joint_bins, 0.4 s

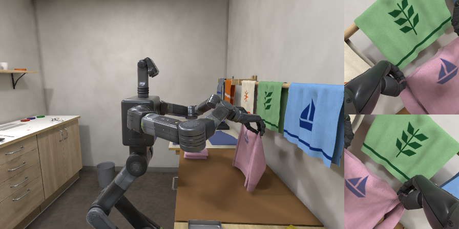R joints 86 45 -77 108 -144 62 -118, 594 -140 1114, 45 8 -89, 87 16 46, 0, tips 14 49 120, 22 58 125, 4 58 126, -13 52 122, -28 54 109. L joints 73 36 -59 107 29 -72 54, 594 106 1115, 46 -8 -89, -87 15 -46, 0, tips 16 -44 122, 21 -59 125, 4 -59 124, -12 -55 122, -28 -57 109. Torso joints 323. Base. Camera 238 -1155 1390, -6 98 -18, 100 6 -1

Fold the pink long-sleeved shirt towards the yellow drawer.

131 130 131 132 127 129 128 0 128 128 128 128 128 128 128 128 128 128 128 128 128 128 128 132 127 131 131 128 124 127 0 128 128 128 128 128 128 128 128 128 128 128 128 128 128 128 128 128 128 128
